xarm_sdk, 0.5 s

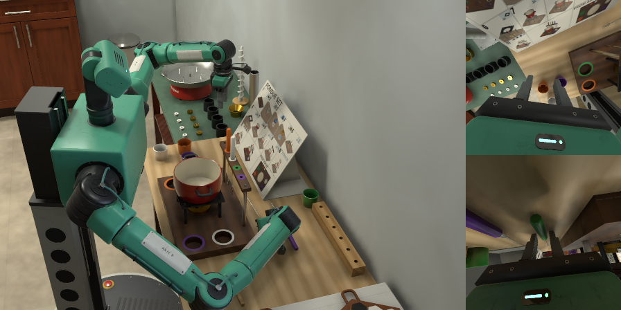R 552 56 16, -28 66 -70, -92 -38 0, 25. L 382 474 252, 0 -1 -100, -25 -97 1, 44. Base. Camera 478 -1348 1309, -2 81 -58, 100 4 2
right.set_servo_cartesian([552.1, 56.4, 15.5, -180.0, 45.8, -67.4])
right.set_gripper_position(196)
left.set_servo_cartesian([381.8, 473.7, 252.4, 179.6, 0.2, -14.8])
left.set_gripper_position(340)
base.move(0.0, 0.0, 0.0)

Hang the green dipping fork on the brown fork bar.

right.set_servo_cartesian([552.3, 56.7, 16.4, -180.0, 45.8, -67.4])
right.set_gripper_position(4)
left.set_servo_cartesian([382.0, 473.7, 252.6, 179.7, 0.1, -14.7])
base.move(0.2, 0.0, 0.0)
